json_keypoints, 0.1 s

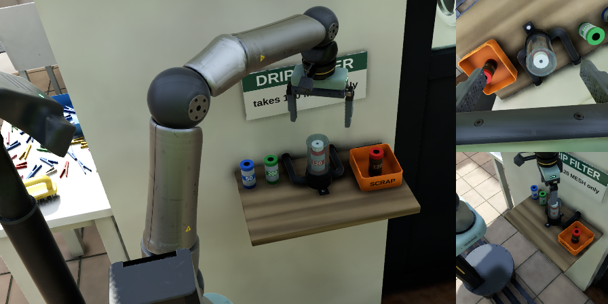R 325 -375 217, 1 0 -100, 48 88 0, 110. Camera -626 -105 952, 77 -5 -63, -16 -98 -13
{"arm": {"points": [324.5, -375.1, 337.2, 294.1, -432.0, 217.0, 356.5, -318.0, 217.4]}}

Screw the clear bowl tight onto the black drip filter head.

{"done": true}
